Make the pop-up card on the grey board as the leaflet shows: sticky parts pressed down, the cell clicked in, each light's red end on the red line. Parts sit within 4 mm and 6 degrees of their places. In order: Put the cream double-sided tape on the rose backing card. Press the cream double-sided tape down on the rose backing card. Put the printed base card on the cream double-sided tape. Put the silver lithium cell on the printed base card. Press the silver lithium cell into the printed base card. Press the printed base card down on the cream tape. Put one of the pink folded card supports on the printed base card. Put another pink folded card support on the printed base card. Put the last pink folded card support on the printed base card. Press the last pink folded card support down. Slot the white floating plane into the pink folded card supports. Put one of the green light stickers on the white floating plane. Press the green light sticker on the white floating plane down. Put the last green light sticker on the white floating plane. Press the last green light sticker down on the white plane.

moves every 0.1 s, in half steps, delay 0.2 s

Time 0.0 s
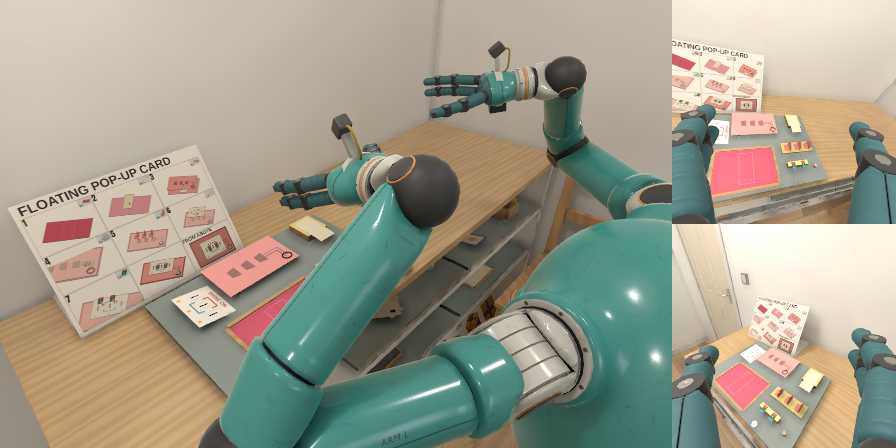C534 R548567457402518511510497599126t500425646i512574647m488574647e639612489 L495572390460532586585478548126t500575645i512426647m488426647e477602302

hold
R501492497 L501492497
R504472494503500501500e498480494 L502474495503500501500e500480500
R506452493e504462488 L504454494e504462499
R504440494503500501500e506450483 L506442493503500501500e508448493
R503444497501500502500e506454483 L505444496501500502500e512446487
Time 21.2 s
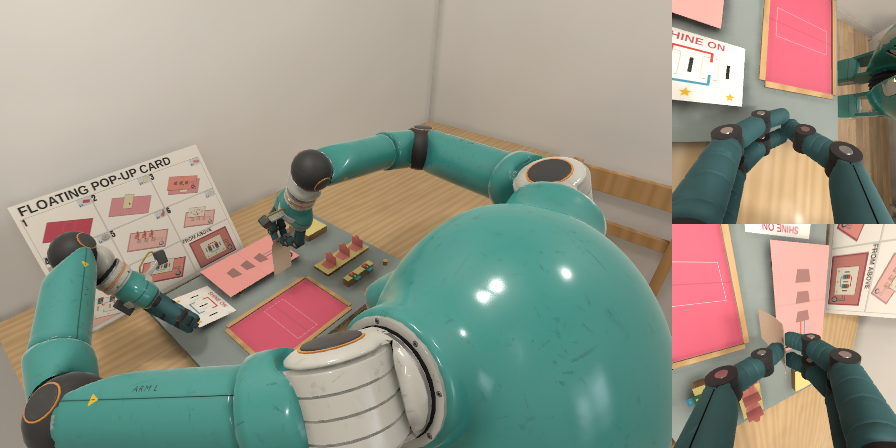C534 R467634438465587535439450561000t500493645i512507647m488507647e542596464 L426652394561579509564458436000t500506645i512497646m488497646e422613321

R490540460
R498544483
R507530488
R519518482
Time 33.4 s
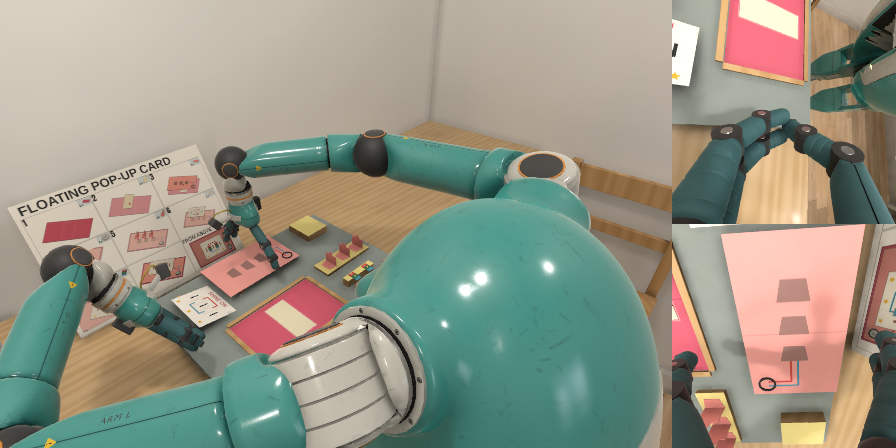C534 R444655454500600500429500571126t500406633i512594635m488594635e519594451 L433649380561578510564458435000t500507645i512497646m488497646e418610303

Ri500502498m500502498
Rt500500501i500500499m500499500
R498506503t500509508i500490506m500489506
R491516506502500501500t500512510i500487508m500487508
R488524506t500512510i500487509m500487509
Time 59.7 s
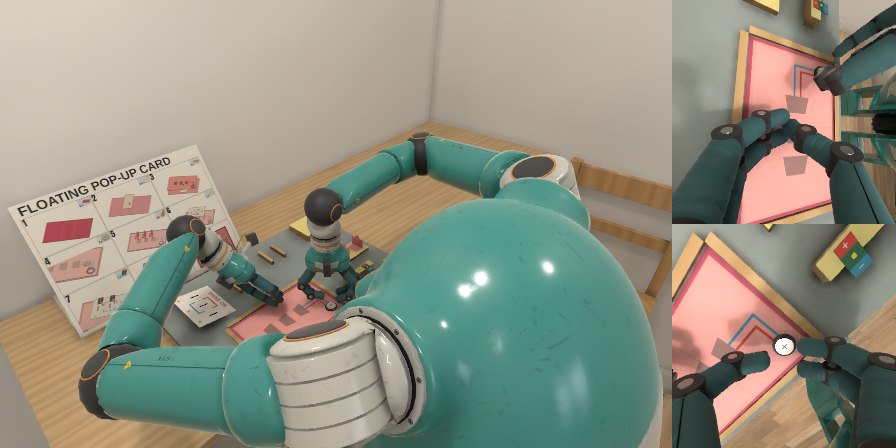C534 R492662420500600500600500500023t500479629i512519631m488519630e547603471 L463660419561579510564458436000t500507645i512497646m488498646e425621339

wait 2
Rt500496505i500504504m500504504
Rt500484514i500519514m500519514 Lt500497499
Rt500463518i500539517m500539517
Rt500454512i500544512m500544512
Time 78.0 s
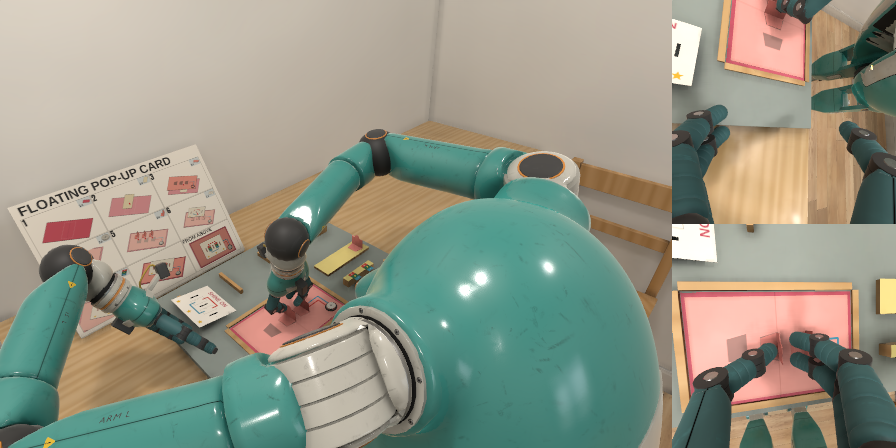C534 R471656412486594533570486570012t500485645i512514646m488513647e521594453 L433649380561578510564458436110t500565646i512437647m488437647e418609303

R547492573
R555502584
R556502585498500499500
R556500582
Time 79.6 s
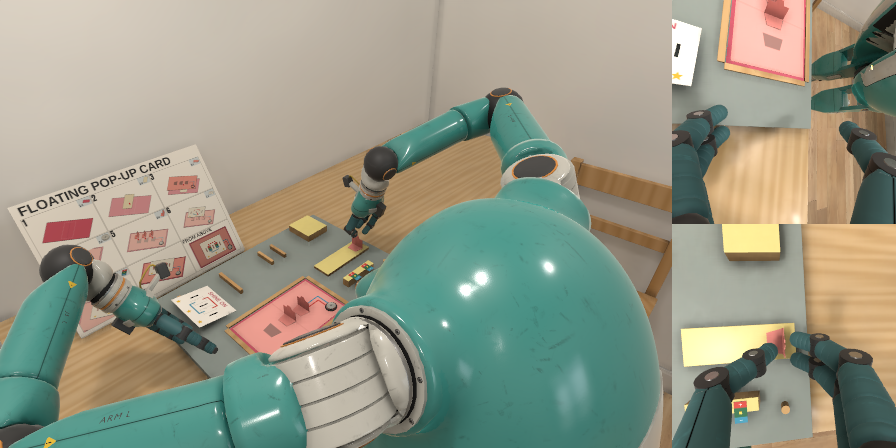C534 R509653472479593532571492570011t500485646i512514646m488514647e590583478 L433649380561578510564458436110t500565646i512437647m488437647e418609303

hold
R495504504
R492510507503500500500
R495520504
R498528499
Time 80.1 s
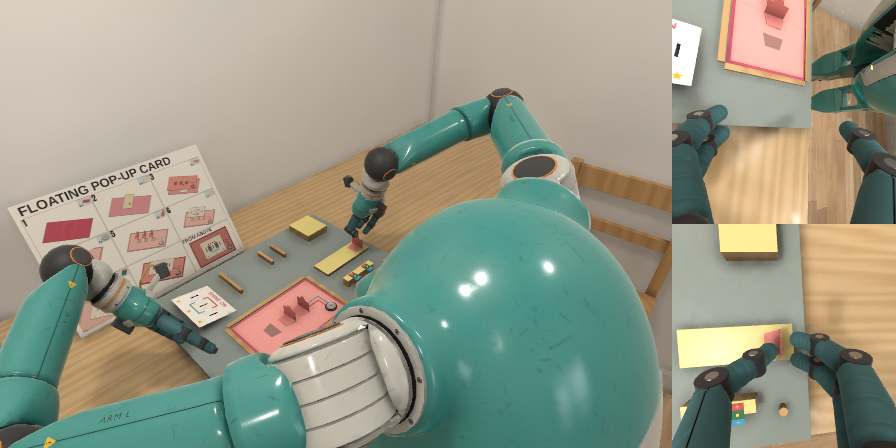C534 R510653472479592532571492570011t500485646i512514646m488514647e590583478 L433649380561578510564458436110t500565646i512437647m488437647e418609303

R500530500
R500526500
R500516500
hold
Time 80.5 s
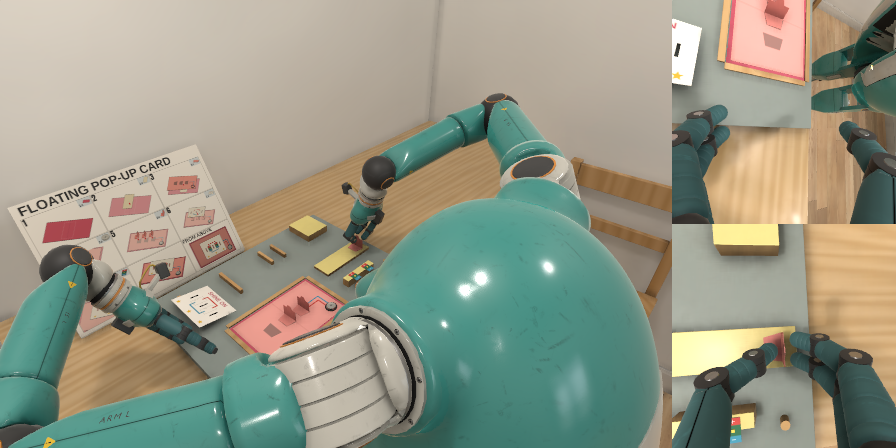C534 R509659473480592533571490570011t500485646i512514646m488514647e589586478 L433649380561578510564458436110t500565646i512437647m488437647e418609303

hold
Rt500504500i500496500m500496500
Rt500505500m500495500
Rt500505500i500496500m500495500
Rt500505500i500495500m500495500
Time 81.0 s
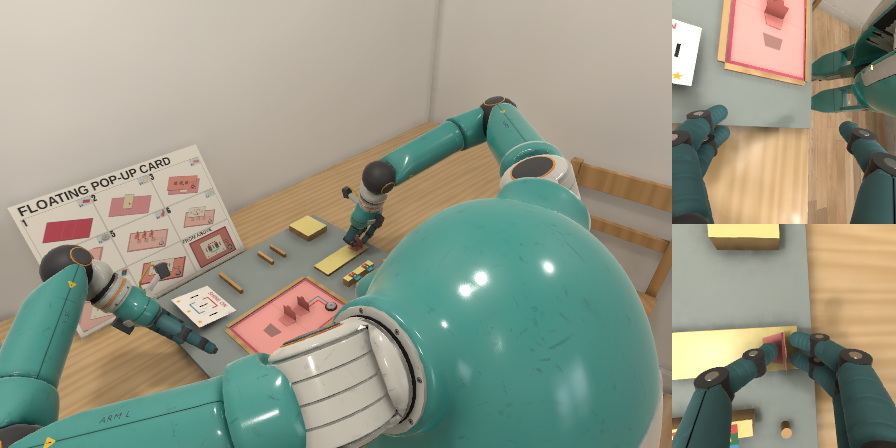C534 R509661473480592533571491570011t500485646i512514646m488514647e588587479 L433649380561578510564458436110t500565646i512437647m488437647e418609303

Rt500505500m500495500
Ri500495500m500495500
Rt500501499i500499499m500499499
Rt500504498i500497499m500497498
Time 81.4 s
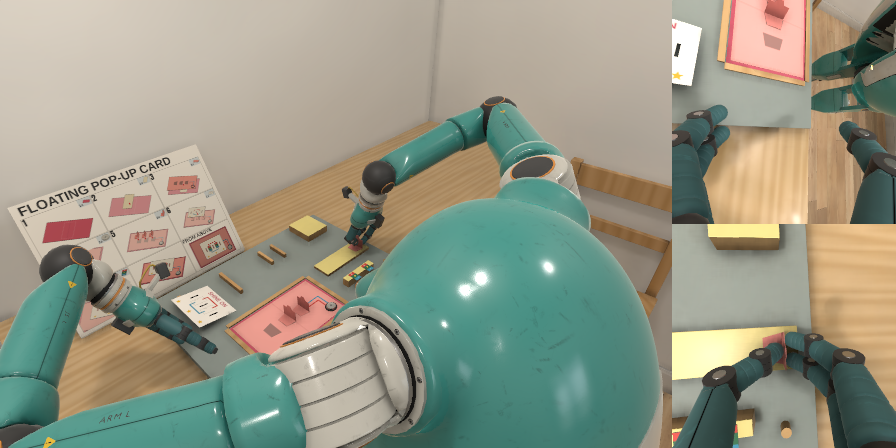C534 R509661473480592533571491570000t500492646i512508647m488508647e588587478 L433649380561578510564458436110t500565646i512437647m488437647e418609303

Rt500507496i500496497m500495497
Ri500496498
Ri500496498
R500496500
R500476500
R498454496t500506498e501470498
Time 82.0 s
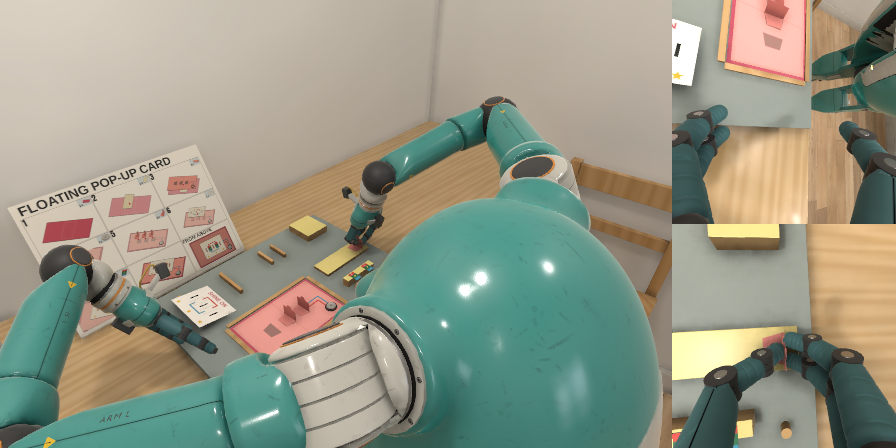C534 R509661473480592533571491570000t500493645i512507646m488507646e588587479 L433649380561578510564458436110t500565646i512437647m488437647e418609303

R484448478
R468454456
R452472434
R442490421500500500500
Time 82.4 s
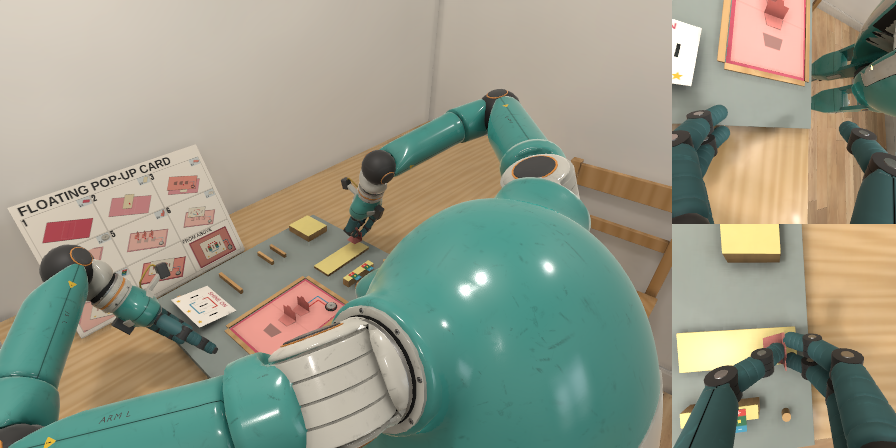C534 R507653471479592533571491570000t500493645i512507646m488507646e587583478 L433649380561578510564458436110t500565646i512437647m488437647e418609303

R438498413e393514492
R438500413502500501500e390510482
R438500413
R439500414
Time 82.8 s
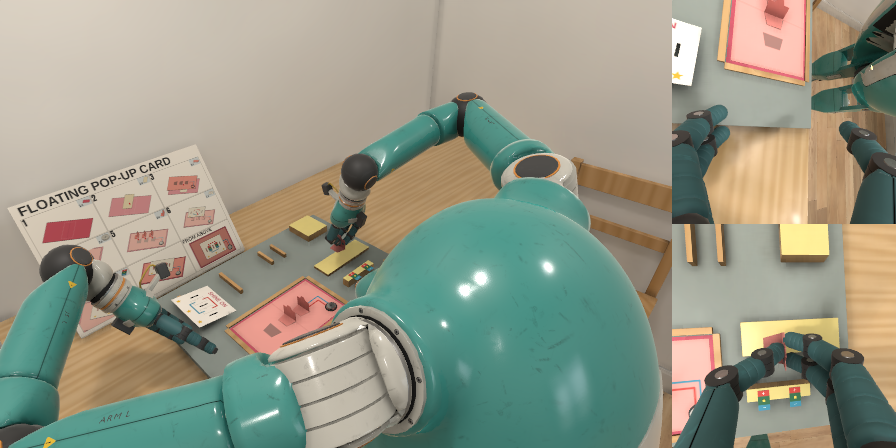C534 R496650454480592533571491570000t500493645i512507646m488507646e568585478 L433649380561579510564458436110t500565646i512437647m488437647e418609303

R439500414499498502500
R438498413
R439500411
R439500411
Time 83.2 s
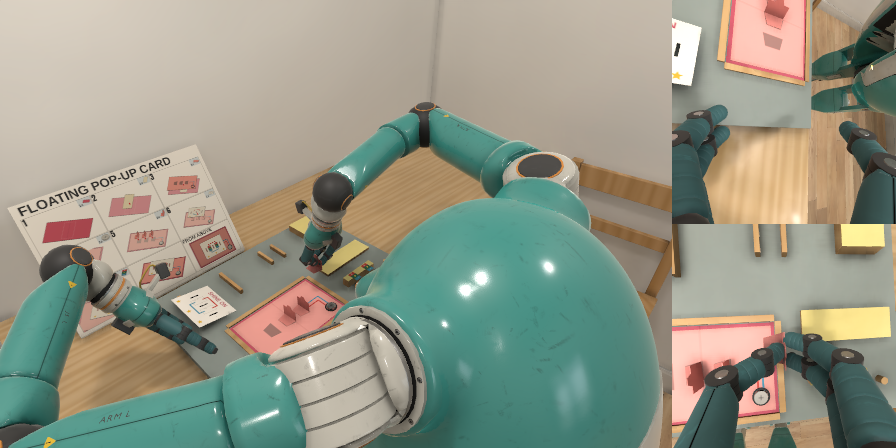C534 R483650435480592533570491570000t500493645i512507646m488507646e545588471 L433649380561578510564458436110t500565646i512437647m488437647e418609303

R439500411502500501500
R441502415
R455518433
R469536454499498502500
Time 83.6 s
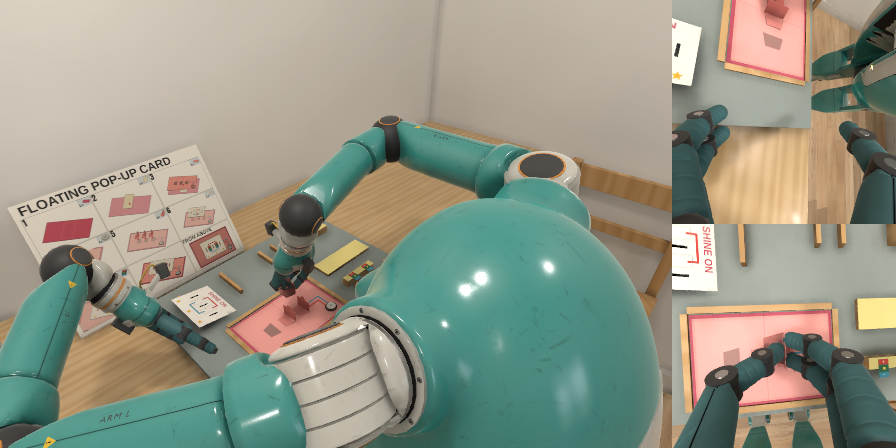C534 R469650416480592533570491570000t500493645i512507646m488507646e525590457 L433649380561579510564458436110t500565646i512437647m488437647e418609303

R484544478
R496540495
R501524498
R500510500
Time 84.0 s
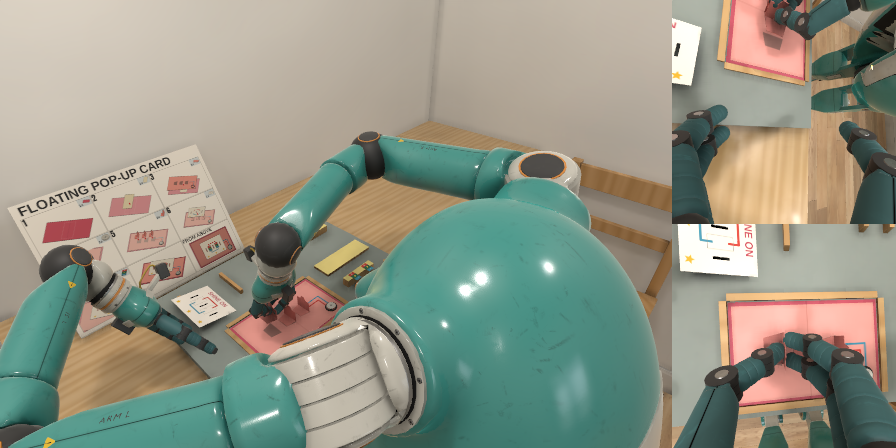C534 R462656405480592533570491571000t500493645i512507646m488507646e516594448 L433649380561578510564458436110t500565646i512437647m488437647e418609303

hold
hold
R505510496
R510518493
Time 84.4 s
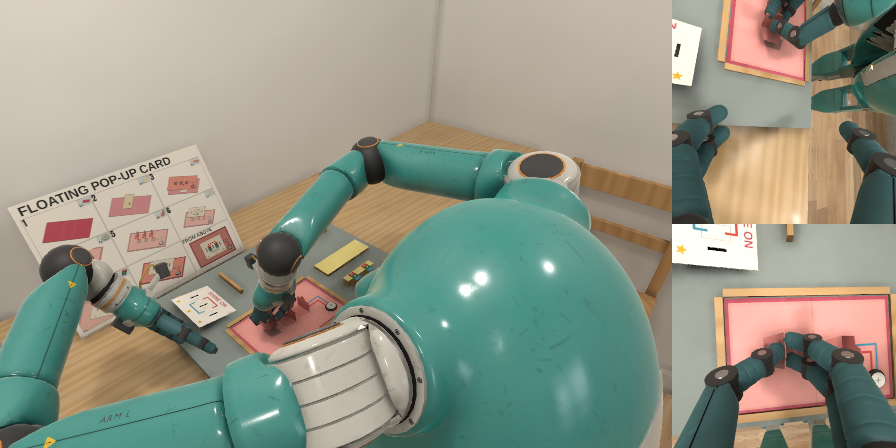C534 R462659405479592532570491571000t500493645i512507646m488507646e516596447 L433649380561578510564458436110t500565646i512437647m488437647e418609303

R506518495
R501514498t500504498i500497499m500496499
R500508500t500501500i500499500m500499500
Rt500499500i500501500m500501500
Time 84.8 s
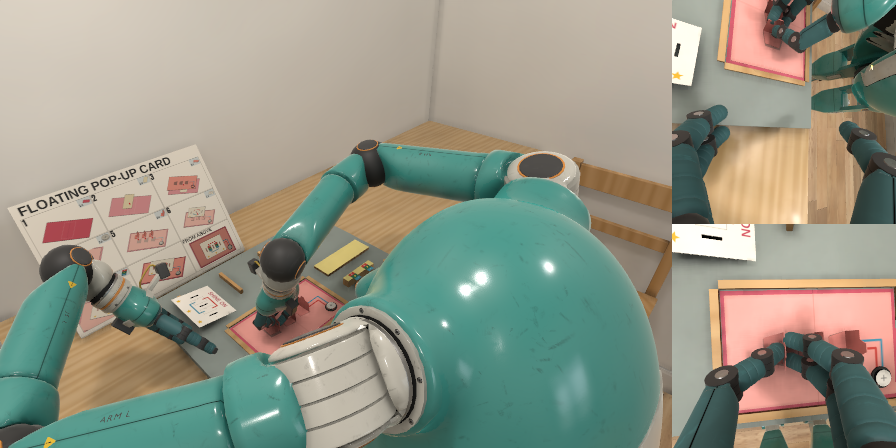C534 R463662404479592532570491571000t500493645i512507646m488507646e516598447 L433649380561578510564458436110t500565646i512437647m488437647e418609303

Rt500498500i500502500m500502500
Rt500496500i500503500m500504500
Ri500503500
Rt500497500i500501500
R500500500
